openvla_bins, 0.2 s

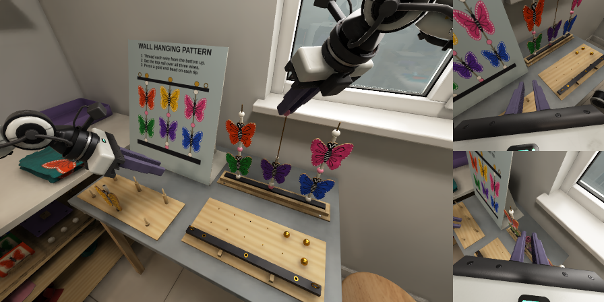R 146 -104 448, -19 27 94, 95 -18 24, 15. L -194 47 519, 56 32 76, 59 48 -65, 23. Base. Camera 1253, 0 -80 -60

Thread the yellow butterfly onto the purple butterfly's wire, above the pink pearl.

133 118 139 128 122 124 0 94 135 128 129 128 130 45 128 128 128
